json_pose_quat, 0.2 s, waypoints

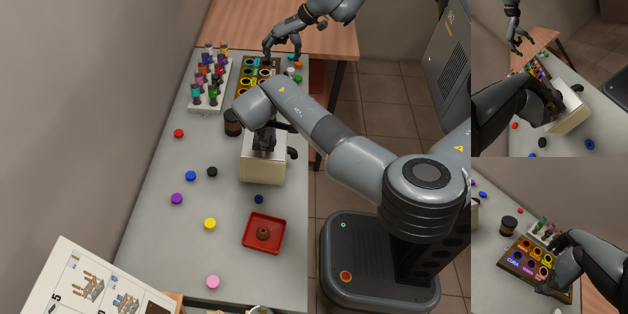R 489 -260 997, 1 0 -100, 100 -1 1, 73, tips 17 2 123, 28 91 125, 6 91 125, -13 40 67. L 506 96 975, 0 2 -100, 6 100 2, 16, tips 16 -30 124, 25 -62 124, 6 -63 124, -13 -42 56. Base. Camera 472 717 1642, 12 -64 -76, -99 -16 -2
{"right": {"position": [0.489, -0.260, 0.997], "rotation": [0.004, 0.709, 0.705, 0.005], "gripper": 0.073, "thumb": [0.017, 0.002, 0.123], "index": [0.028, 0.091, 0.125], "middle": [0.006, 0.091, 0.125], "ring": [-0.013, 0.040, 0.067]}, "left": {"position": [0.506, 0.096, 0.975], "rotation": [0.002, -0.031, -0.999, -0.009], "gripper": 0.016, "thumb": [0.016, -0.030, 0.124], "index": [0.025, -0.062, 0.124], "middle": [0.006, -0.063, 0.124], "ring": [-0.013, -0.042, 0.056]}, "base": [0.000, 0.000, 0.000]}

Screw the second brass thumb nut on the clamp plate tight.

{"right": {"position": [0.490, -0.260, 0.997], "thumb": [0.017, 0.002, 0.124], "middle": [0.006, 0.092, 0.125]}, "left": {"position": [0.507, 0.093, 0.973], "rotation": [0.005, -0.268, -0.963, -0.007], "gripper": 0.002, "thumb": [0.018, -0.050, 0.118], "index": [0.024, -0.056, 0.122], "middle": [0.006, -0.056, 0.121]}, "base": [0.000, 0.000, -0.001]}
